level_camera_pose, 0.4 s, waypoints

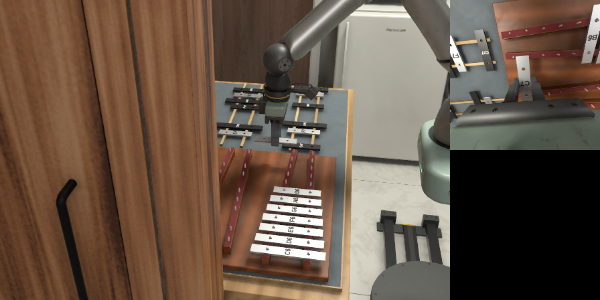R 114 749 1245, -1 100 0, -21 0 -98, 24. Base. Camera 1714, -2 53 85, 100 3 0
R528687561499600500479500402024 B500500500

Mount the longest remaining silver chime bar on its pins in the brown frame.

R537688537500600500479500402021
